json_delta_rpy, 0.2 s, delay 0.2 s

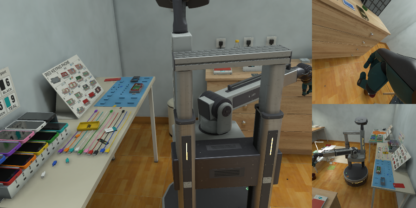R 402 -669 710, -1 -1 -100, 53 -85 0, 0, tips 17 34 104, 19 62 105, 6 36 87, -9 31 78, -19 32 71. Base. Camera -1154 263 1405, 91 2 -40, -1 -100 -7

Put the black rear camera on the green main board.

{"arm": {"position": {"x": -1.0, "y": -0.6, "z": -16.8}}}
